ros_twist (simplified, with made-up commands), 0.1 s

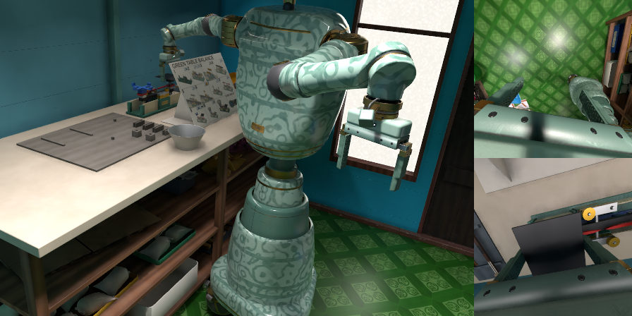R -37 -806 135, -1 1 -100, 94 34 -1, 105. L 410 554 270, 0 0 -100, 0 -100 0, 110. Base. Camera 1126 918 603, -64 -66 -39, -74 67 7

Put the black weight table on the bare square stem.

right_twist: {linear: {x: -0.001, y: -0.004, z: -0.028}, angular: {x: -0.07, y: -0.02, z: 0.00}}
right_gripper: {position: 0.095}
left_twist: {linear: {x: 0.000, y: 0.000, z: 0.000}, angular: {x: 0.00, y: 0.00, z: 0.00}}
left_gripper: {position: 0.110}
cmd_vel: {linear: {x: 0.000, y: 0.000}, angular: {z: 0.00}}
